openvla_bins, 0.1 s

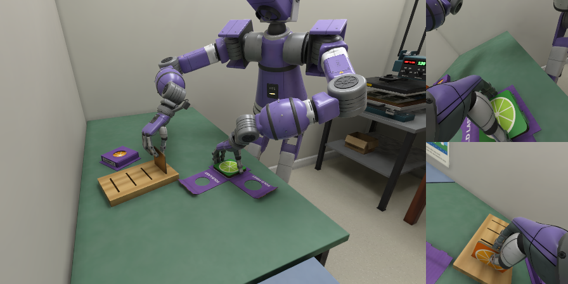R -196 38 840, 10 94 32, -79 27 -55, 5, tips 15 37 124, 21 58 125, 4 56 126, -12 56 122. L 67 86 897, 8 86 50, 64 34 -69, 96, tips 15 11 124, 21 -100 125, 4 -101 126, -13 -101 122. Base. Camera 491, 0 -90 -44

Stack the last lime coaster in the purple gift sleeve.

128 127 127 128 128 128 0 128 128 128 128 127 128 128 128 128 128 127 128 128 127 127 128 128 128 255 128 130 127 128 125 127 128 125 127 128 125 127 128 128 128
